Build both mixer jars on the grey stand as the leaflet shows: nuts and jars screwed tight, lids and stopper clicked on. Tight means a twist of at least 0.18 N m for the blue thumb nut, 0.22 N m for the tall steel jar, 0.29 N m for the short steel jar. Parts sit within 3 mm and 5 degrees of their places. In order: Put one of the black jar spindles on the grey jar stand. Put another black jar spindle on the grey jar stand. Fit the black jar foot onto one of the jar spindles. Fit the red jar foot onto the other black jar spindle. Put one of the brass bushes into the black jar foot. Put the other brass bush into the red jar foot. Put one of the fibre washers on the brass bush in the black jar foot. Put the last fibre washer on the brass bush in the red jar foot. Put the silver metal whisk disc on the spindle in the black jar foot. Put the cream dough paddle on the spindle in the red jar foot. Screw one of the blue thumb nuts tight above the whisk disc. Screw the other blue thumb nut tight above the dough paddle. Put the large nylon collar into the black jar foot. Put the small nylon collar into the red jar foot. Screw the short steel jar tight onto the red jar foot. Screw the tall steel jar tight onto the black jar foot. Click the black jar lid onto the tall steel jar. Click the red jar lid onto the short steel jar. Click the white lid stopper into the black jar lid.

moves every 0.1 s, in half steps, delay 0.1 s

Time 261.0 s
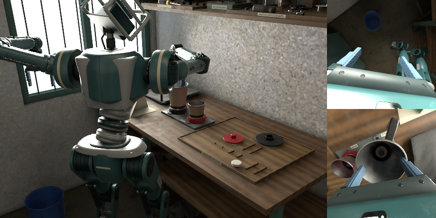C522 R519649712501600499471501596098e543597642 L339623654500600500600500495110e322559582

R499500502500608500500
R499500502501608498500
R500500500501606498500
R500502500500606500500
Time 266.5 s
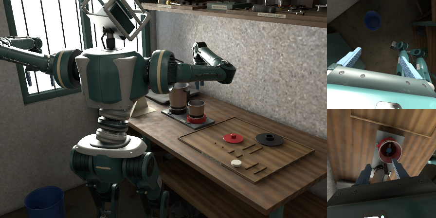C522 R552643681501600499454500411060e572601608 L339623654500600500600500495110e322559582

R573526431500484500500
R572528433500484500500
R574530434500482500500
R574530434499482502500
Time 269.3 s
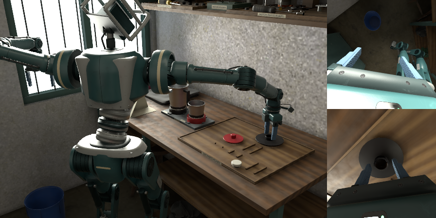C522 R627684610501600499518499402060e578594565 L339623654500600500600500495110e322559582

R500508500
hold
hold
R500500500500500500460
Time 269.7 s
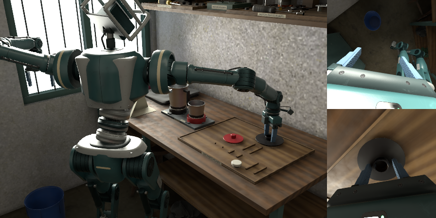C522 R627685610501600499518499402060e579595566 L339623654500600500600500495110e322559582

R500500500500500500460
R500500500500500500460
R500500500500500500460
R500500500500500500460
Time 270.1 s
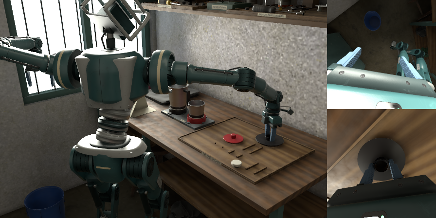C522 R627685610501600499518499402041e579595566 L339623654500600500600500495110e322559582

R500500500500500500490
R500500500500500500490
R500500500501500498490
hold
hold
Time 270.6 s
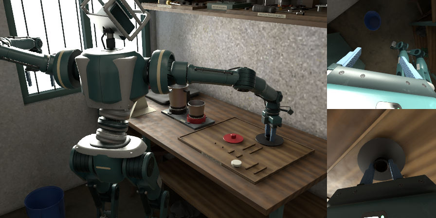C522 R627685610501600500518499402041e578595565 L339623654500600500600500495110e322559582

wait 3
R500488500
R497472503500498500500
R486452514500494500500
R468440528500488500500
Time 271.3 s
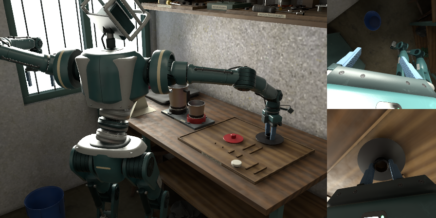C522 R627682610501600499519499402041e578592563 L339623654500600500600500495110e322559582

R450444547500486500500
R436456561499486502500
R429464566499484502500
R428464567500484500500
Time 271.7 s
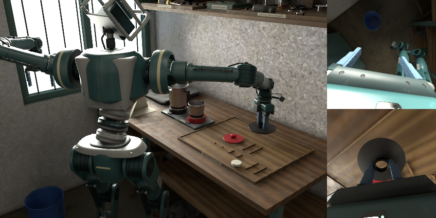C522 R615671621501600499529499404041e578589562 L339623654500600500600500495110e322559582

R426464566500484500500
R426464566499484502500
R426464566500484503500
R428462567502484501500
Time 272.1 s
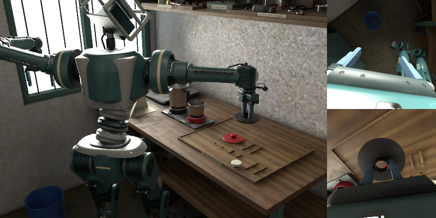C522 R599663636501600499541499409041e579593567 L339623654500600500600500495110e322559582

R429462566500484500500
R428464567500484500500e502518551
R428464567500484500500
R428462567500484500500
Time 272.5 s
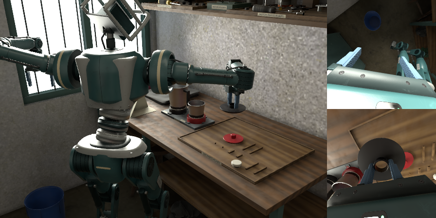C522 R584655651501600500551499414041e579597578 L339623654500600500600500495110e322559582

R428464565500486500500
R429464566500486500500
R428464567500484500500
R428466567502484501500
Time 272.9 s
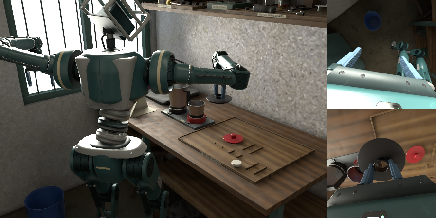C522 R568647665501600500560499420041e576601594 L339623654500600500600500495110e322559582

R428466567502484501500
R428468567500484500500
R427470569500484500500
R425472568500484500500
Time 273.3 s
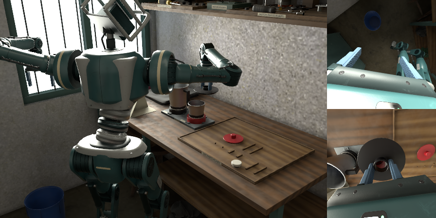C522 R552640680501600500570499428041e570601612 L339623654500600500600500495110e322559582

R425476568500484500500e456474578
R425480570502486501500e452470572
R425486570502486501500
R424496569500484500500
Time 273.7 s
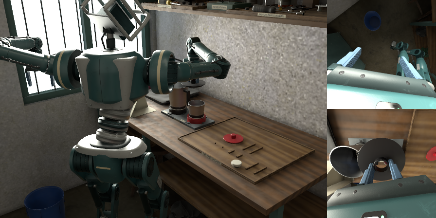C522 R536635695500600500577500437041e558596629 L339623654500600500600500495110e322559582

R427504569501484498500
R432514563503486500500
R451526545503490500500
R473532527
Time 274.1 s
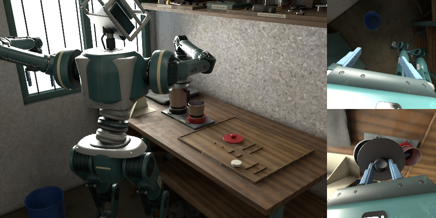C522 R521637709501600500584499446041e544596641 L339623654500600500600500495110e322559582

R488524511
hold
R500500500
hold
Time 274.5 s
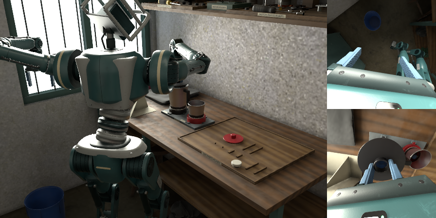C522 R518641712501600500584499446041e543597642 L339623654500600500600500495110e322559582

hold
R500500500
R500502500
R500504500
R500506500
R500506500
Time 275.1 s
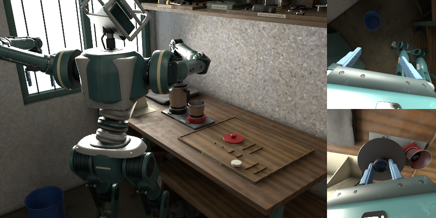C522 R519642712501600500584500446041e543597642 L339623654500600500600500495110e322559582

R500506500
R500506500
R500508500
R500510500
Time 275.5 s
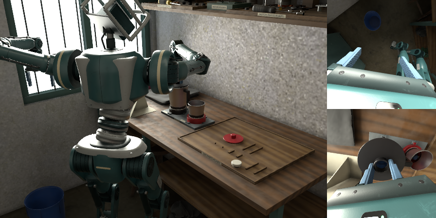C522 R519643712501600500584500446041e543598641 L339623654500600500600500495110e322559582

R500512500
R500512500
R500516500
R500520500
R500524500
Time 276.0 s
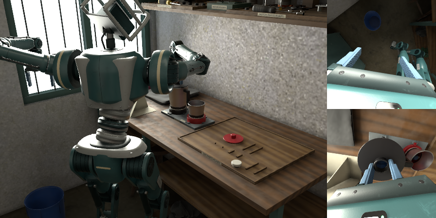C522 R519644712501600501584500446041e543598641 L339623654500600500600500495110e322559582

R500526500
R500526500499500502500
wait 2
R500522500
R500516500
R500512500
